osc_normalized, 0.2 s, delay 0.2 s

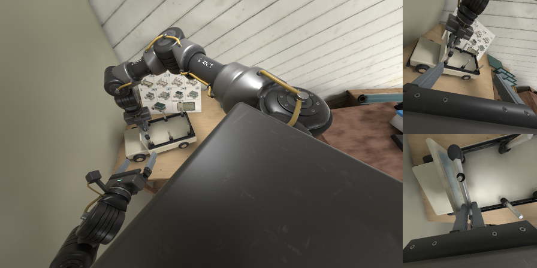R 587 -203 190, -2 0 -100, -53 -85 1, 11. L 386 -68 317, 52 -77 -38, -68 -64 36, 110. Base. Head -52 57. Camera 93 -54 788, 33 -42 -84, -79 -62 0

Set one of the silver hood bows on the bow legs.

[0.000, 0.003, 0.002, 0.000, -0.001, -0.013, 0.60, 0.000, 0.000, 0.000, 0.000, 0.000, 0.000, -1.00, 0.000, 0.000, 0.000, 0.000, 0.000]
